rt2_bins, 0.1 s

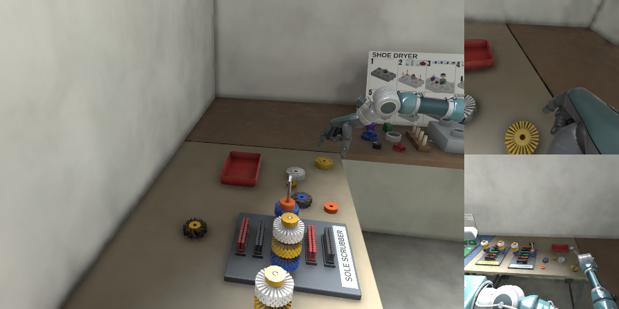R 447 -538 64, 27 25 -93, 68 -73 0, 56, tips 15 -2 124, 15 95 126, 6 43 74, -10 40 66, -22 39 59. Base. Camera 649 488 538, 12 -88 -45, -99 -13 1

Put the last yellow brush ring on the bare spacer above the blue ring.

0 132 131 123 129 126 128 113 129 130 128 128 126 128 128 128 128 128 128 128 128 128 128 128 128 128
